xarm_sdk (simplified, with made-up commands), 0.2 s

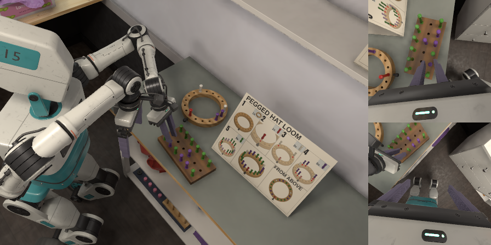R 372 -25 316, 0 0 -100, 0 -100 0, 128. L 471 160 95, 32 -13 -94, -38 -93 0, 27. Base. Camera 590 -592 1178, -6 61 -79, 98 19 8
right.set_servo_cartesian([371.7, -24.8, 316.2, 180.0, 0.0, 0.0])
right.set_gripper_position(850)
left.set_servo_cartesian([471.0, 159.8, 94.9, -179.8, -20.1, -22.4])
left.set_gripper_position(182)
base.move(0.0, 0.0, 0.0)

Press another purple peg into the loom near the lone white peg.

right.set_servo_cartesian([371.7, -24.9, 316.2, 180.0, 0.0, 0.0])
left.set_servo_cartesian([470.7, 160.8, 73.0, -179.8, -20.1, -22.4])
base.move(-0.1, 0.0, 0.0)
